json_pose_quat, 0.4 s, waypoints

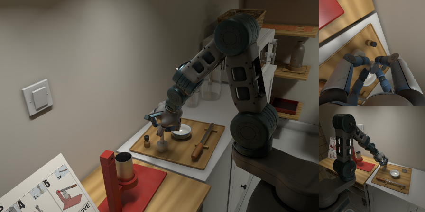R 619 -112 124, 52 -25 -82, 22 -89 41, 28, tips 0 -23 158, 24 0 158, 0 24 158, -24 0 157. Camera 20 692 740, 53 -71 -46, -81 -58 -4
{"arm": {"position": [0.619, -0.112, 0.124], "rotation": [0.173, 0.940, 0.163, 0.245], "gripper": 0.028, "thumb": [0.000, -0.023, 0.158], "index": [0.024, 0.000, 0.158], "middle": [0.000, 0.024, 0.158], "ring": [-0.024, 0.000, 0.157]}}

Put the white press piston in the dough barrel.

{"arm": {"position": [0.619, -0.112, 0.169], "rotation": [0.174, 0.939, 0.163, 0.247], "gripper": 0.013, "thumb": [0.000, -0.007, 0.149], "index": [0.000, 0.000, 0.146], "middle": [0.000, 0.000, 0.146], "ring": [-0.004, 0.000, 0.147]}}
